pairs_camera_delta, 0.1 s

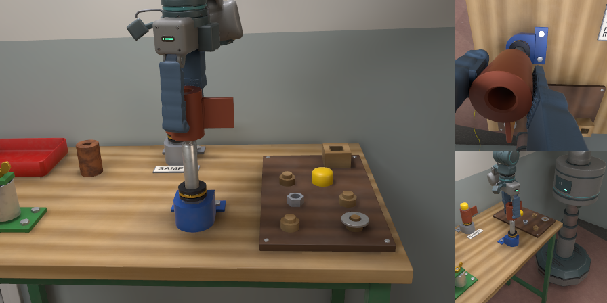R -53 -56 754, 4 92 38, 33 -37 86, 50. Camera 399, -5 -92 -39

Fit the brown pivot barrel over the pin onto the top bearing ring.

position x=+1 y=+8 z=+3 rotation rx=-0.3 ry=+0.0 rz=+0.1 grip=-10
